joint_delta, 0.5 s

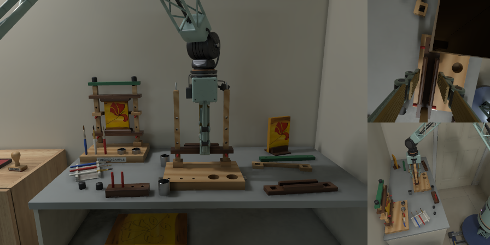R joints -8 40 93 0 47 57, 848 114 107, 0 0 -100, -76 -65 0, 50. Torso joints 31. Base. Camera 133 -440 402, 72 65 -23, 67 -74 -2

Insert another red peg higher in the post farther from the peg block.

R500480485500535500500 B500500500
